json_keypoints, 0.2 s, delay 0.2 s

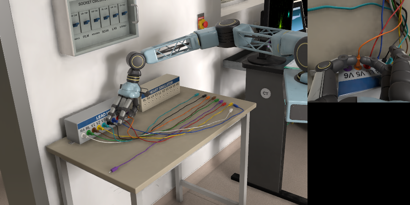R 872 -76 34, 15 25 -96, 29 92 28, 5, tips 0 -16 157, 30 95 177, 0 12 159, -30 106 172. Base. Camera 260 1490 799, 27 -88 -38, -96 -27 -6
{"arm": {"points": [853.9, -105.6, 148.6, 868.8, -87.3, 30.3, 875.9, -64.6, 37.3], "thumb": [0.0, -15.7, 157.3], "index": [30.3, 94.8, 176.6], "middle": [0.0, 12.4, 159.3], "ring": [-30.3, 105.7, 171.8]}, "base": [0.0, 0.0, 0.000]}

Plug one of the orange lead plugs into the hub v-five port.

{"arm": {"points": [854.1, -104.9, 149.6, 866.6, -87.3, 30.8, 875.0, -62.6, 38.4], "thumb": [0.0, -17.8, 157.1], "index": [30.3, 94.7, 176.6], "middle": [0.0, 12.8, 158.6], "ring": [-30.3, 105.6, 172.4]}, "base": [0.1, 0.0, 0.000]}
